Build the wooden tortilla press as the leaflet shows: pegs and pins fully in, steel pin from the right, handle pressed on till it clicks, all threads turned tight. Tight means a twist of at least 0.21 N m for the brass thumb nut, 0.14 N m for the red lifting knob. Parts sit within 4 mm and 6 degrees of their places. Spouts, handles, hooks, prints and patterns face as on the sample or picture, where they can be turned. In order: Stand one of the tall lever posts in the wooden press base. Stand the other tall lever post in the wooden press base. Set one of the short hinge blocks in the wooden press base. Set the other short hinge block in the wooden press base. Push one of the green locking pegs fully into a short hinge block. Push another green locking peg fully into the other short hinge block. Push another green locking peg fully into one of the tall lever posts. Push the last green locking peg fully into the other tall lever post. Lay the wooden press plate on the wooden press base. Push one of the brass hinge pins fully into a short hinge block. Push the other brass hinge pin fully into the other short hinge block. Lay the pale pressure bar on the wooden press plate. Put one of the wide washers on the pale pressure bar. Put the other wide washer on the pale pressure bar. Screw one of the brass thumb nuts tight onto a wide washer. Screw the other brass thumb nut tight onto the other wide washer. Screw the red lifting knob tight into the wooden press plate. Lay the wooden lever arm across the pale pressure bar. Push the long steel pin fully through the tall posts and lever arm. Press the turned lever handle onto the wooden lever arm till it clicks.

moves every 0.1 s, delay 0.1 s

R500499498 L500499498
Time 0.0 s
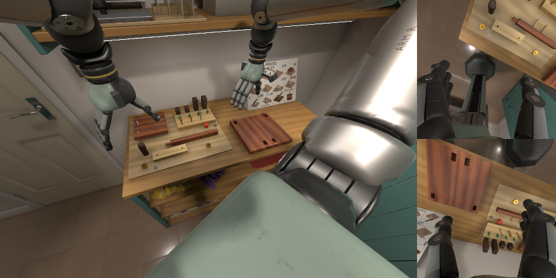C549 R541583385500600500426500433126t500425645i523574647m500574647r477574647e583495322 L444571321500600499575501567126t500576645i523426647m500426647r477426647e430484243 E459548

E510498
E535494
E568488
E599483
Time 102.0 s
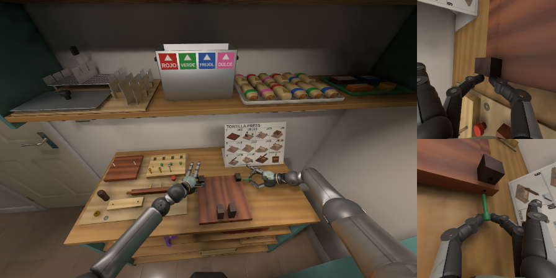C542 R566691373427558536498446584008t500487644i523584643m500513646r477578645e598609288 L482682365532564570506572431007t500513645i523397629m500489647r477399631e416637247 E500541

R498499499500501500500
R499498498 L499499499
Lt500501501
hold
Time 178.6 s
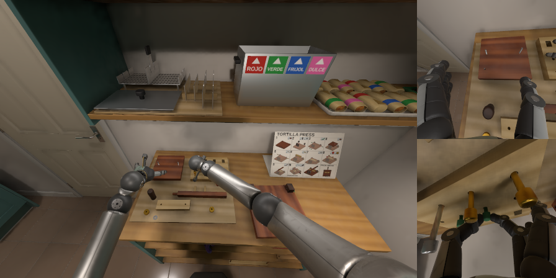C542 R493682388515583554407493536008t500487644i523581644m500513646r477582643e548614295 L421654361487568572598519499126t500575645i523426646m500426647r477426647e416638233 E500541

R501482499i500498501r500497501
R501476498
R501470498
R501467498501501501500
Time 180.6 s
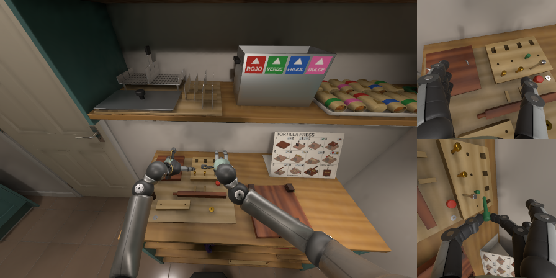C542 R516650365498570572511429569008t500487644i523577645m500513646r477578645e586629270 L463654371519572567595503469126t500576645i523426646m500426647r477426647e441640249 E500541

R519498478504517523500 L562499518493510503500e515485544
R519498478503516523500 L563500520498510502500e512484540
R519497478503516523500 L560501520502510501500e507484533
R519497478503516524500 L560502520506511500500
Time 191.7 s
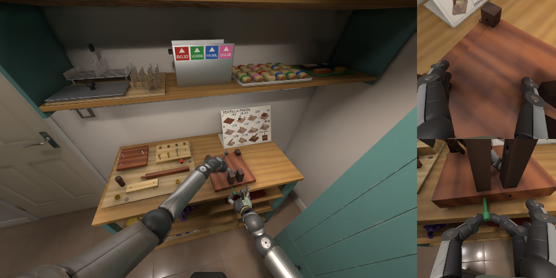C542 R538691348485555582598496520008t500487644i523577645m500513646r477578645e581638221 L526683393537573557577509437126t500577645i523426646m500426647r477424646e458622286 E500541

R501474498501500498500 L499494497507500499500t500491503r500513505
R502457495501500497500 L499483498511500496500r500512504
R502445491501500496500 L499480497512501495500t500496501r500506501
R501439488501499495500t500520489m500476486e509495494 L499490496510501495500t500504499r500494498
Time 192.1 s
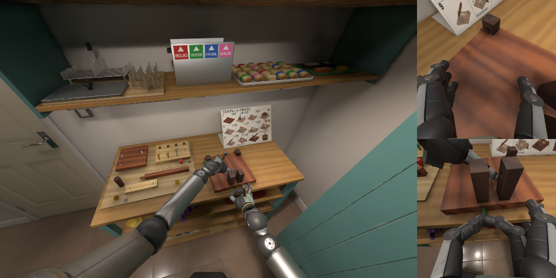C542 R539677345487555583598493520000t500491643i523577645m500502641r477578645e582637216 L525678391541566564578512438126t500569647i523426646m500426647r477436650e454626278 E500541

R501443490501500495500t500496502i500519489m500509506r500519489e507497499 L499501497507500497500t500506498r500490497
R501458494501500497500t500499501i500525484m500504504r500524485e503499501 Lt500506498r500490497
R500481498t500510496i500517489m500488495r500516490
Rt500499501i500511492m500504502r500510492
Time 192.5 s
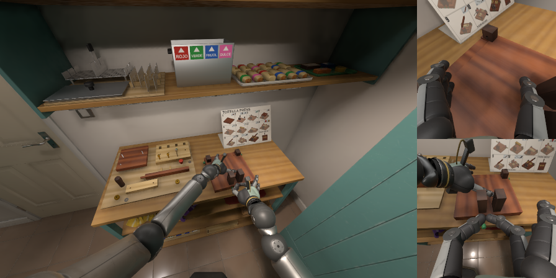C542 R540657343489554583597488521000t500490644i523596635m500506645r477596635e585636215 L526678391543559569578515439126t500574646i523426646m500426647r477427648e452629276 E500541

L499500499r500499499
hold
R499500498t500496501m500504501 L499499498
R501505497t500493500m500506500r500501499 L499501499500500499500
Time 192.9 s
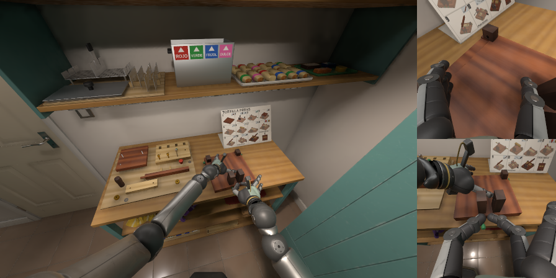C542 R540657343489554583597488520002t500489644i523602630m500510646r477602630e585636214 L525678391543559569578515439126t500576645i523426646m500426647r477426647e452629276 E500541

R504512495t500490500m500509500 L499504499500500498500
R507523491t500492500 L498506498501501498500
R510530488 L499505498501501498500
R511534487
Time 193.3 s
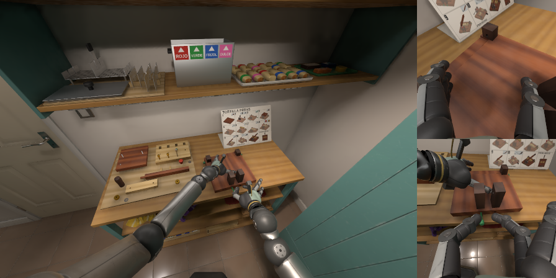C542 R542664340489554583597488521019t500481645i523602630m500518646r477602629e587634212 L525680391545558569578513438126t500576645i523426646m500426647r477426647e452629276 E500541

R511536487 L499500498
R508534491
R505531494e503499501
R502526498
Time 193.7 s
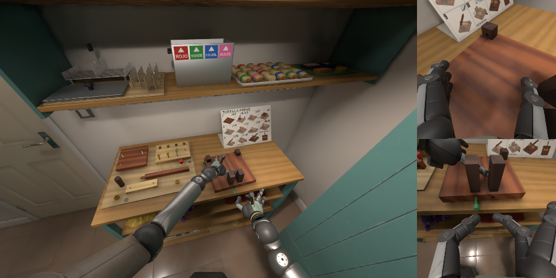C542 R546679336489554583597488521022t500479645i523602630m500519647r477602629e589632207 L525680391545557569578513438126t500576645i523426646m500426647r477426647e452629276 E500541

R500522501
R498516502
R498510501
hold
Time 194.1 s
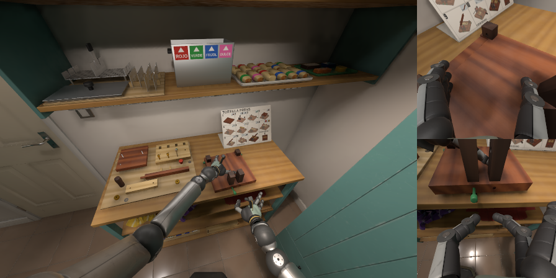C542 R547688337489554583597488521022t500479645i523602630m500519647r477602629e588633209 L525681391545557569578513438126t500576645i523426646m500426647r477426647e452629275 E500541

hold
hold
hold
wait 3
R494496502t500498500m500502500 L500500500
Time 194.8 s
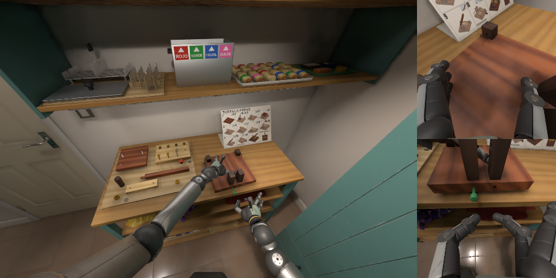C542 R547689337489554583597488521022t500479645i523602630m500519647r477602629e588633209 L525681391545557569578513438126t500576645i523426646m500426647r477426647e452629276 E500541

R488493506 L500502500
R483491509 L500502500
R482491510 L499502500
R485494511
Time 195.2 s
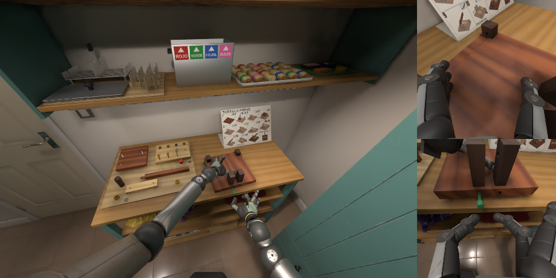C542 R541686340489554583597488521025t500478645i523602629m500521647r477602629e585635211 L525682391545557569578513438126t500576645i523426646m500426647r477426647e452629276 E500541

R490499510
R494502509
R497503507
R499502504
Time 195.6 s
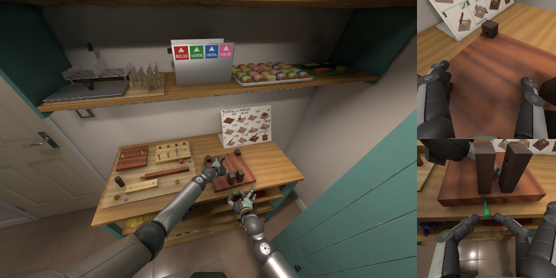C542 R538686344489554583597488520025t500477645i523602629m500521647r477602629e581637215 L525682391545557569578513438126t500576645i523426646m500426647r477426647e453629276 E500541

hold
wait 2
L500501499
L500504499
L499506499
